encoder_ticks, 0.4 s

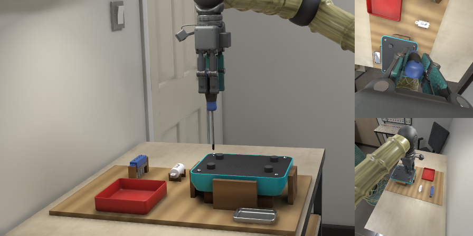R joints 120 33 84 101 -63 -95 -104, 677 -38 1122, 0 1 -100, -14 -99 -1, 31. Torso joints 525. Base. Camera 395 1362 1339, 25 -95 -20, -97 -25 -4
3410,2418,3001,3198,1326,972,868,31,525,0,0,2048

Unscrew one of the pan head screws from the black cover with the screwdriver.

3476,2408,2918,3199,1369,1023,1410,0,525,0,0,2048
